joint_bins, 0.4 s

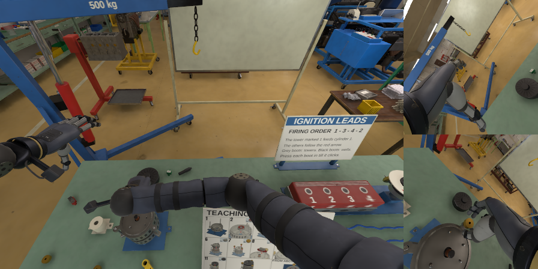R joints 51 -16 -94 76 15 -84 85, 406 232 979, 0 0 -100, 98 21 0, 40, tips 15 19 125, 23 74 126, 6 74 126, -10 40 64, -22 40 57. L joints -11 59 21 131 51 -60 3, 479 370 1204, 39 13 -91, -87 37 -32, 96, tips 15 33 109, 21 -127 110, 4 -127 111, -13 -128 107, -30 -123 86. Torso joints 891. Base. Camera 131 -2 1604, 69 -2 -72, -3 -100 0

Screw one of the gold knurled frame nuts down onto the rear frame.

138 125 124 120 139 135 130 82 129 132 127 128 128 128 128 128 128 128 129 130 129 127 129 129 129 128 128 129 128 128 255 128 128 128 128 128 128 128 128 128 128 128 128 128 128 128 127 128 128 128
